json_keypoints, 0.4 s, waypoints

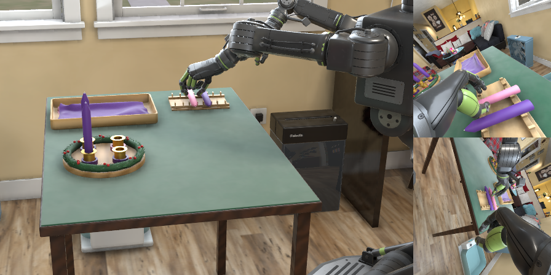R 622 -178 100, 25 1 -97, -1 100 1, 5, tips 15 32 124, 16 61 125, 6 44 74, -10 40 66, -22 39 60. L 673 128 53, 35 1 -94, -62 -75 -23, 28, tips 15 -25 124, 24 -68 125, 6 -68 125, -10 -40 66, -21 -39 59. Base. Camera -649 1692 720, 58 -72 -38, -78 -63 1
{"right": {"points": [592.7, -179.3, 216.5, 622.4, -190.9, 100.1, 622.0, -165.7, 100.3], "thumb": [14.8, 32.1, 124.2], "index": [15.6, 60.8, 125.1], "middle": [6.2, 43.7, 74.3], "ring": [-9.8, 40.0, 66.1], "little": [-21.5, 39.3, 59.6]}, "left": {"points": [631.5, 126.7, 165.2, 658.5, 109.5, 47.0, 688.0, 145.6, 58.2], "thumb": [14.8, -25.2, 124.0], "index": [23.5, -68.4, 125.3], "middle": [6.4, -67.9, 125.2], "ring": [-10.2, -40.3, 66.2], "little": [-21.4, -39.2, 59.4]}, "base": [0.0, 0.0, 0.000]}

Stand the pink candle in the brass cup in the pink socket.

{"right": {"points": [592.8, -178.7, 216.5, 622.4, -190.4, 100.1, 622.1, -165.1, 100.3], "thumb": [15.4, 32.7, 123.9], "index": [15.4, 61.4, 125.2], "middle": [6.2, 43.6, 74.2], "ring": [-9.9, 40.2, 65.7], "little": [-21.1, 39.4, 59.5]}, "left": {"points": [631.5, 126.9, 141.2, 659.3, 110.7, 23.4, 687.7, 145.2, 34.3], "thumb": [14.8, -27.1, 124.0], "index": [23.5, -66.0, 125.3], "middle": [6.4, -65.5, 125.2], "ring": [-10.3, -40.5, 65.4], "little": [-20.9, -39.7, 59.1]}, "base": [0.1, 0.0, 0.000]}
